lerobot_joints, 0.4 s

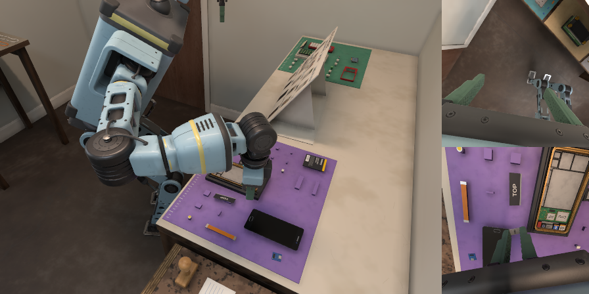R joints 89 89 -54 106 -90 93 24, 414 -525 65, -1 0 -100, 12 99 0, 18. L joints 48 103 7 123 113 -102 35, 345 429 209, 0 0 -100, 0 -100 0, 110. Torso joints 332. Base. Camera 332 -1022 689, 0 74 -68, 100 0 0
{"right_j1.pos": 88.9, "right_j2.pos": 88.7, "right_j3.pos": -54.0, "right_j4.pos": 105.6, "right_j5.pos": -89.8, "right_j6.pos": 93.2, "right_j7.pos": 23.6, "right_grip.pos": 16, "left_j1.pos": 48.1, "left_j2.pos": 102.7, "left_j3.pos": 6.7, "left_j4.pos": 123.3, "left_j5.pos": 113.2, "left_j6.pos": -101.7, "left_j7.pos": 34.7, "left_grip.pos": 100, "t1.pos": 331.5, "forward.pos": 0.0, "left.pos": 0.0, "turn_left.pos": 0.0}

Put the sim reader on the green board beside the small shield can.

{"right_j1.pos": 87.5, "right_j2.pos": 87.9, "right_j3.pos": -52.1, "right_j4.pos": 111.4, "right_j5.pos": -89.1, "right_j6.pos": 92.4, "right_j7.pos": -11.7, "right_grip.pos": 14, "left_j1.pos": 48.2, "left_j2.pos": 102.6, "left_j3.pos": 6.6, "left_j4.pos": 123.3, "left_j5.pos": 113.2, "left_j6.pos": -101.8, "left_j7.pos": 34.7, "left_grip.pos": 100, "t1.pos": 331.5, "forward.pos": 0.0, "left.pos": 0.0, "turn_left.pos": 0.0}
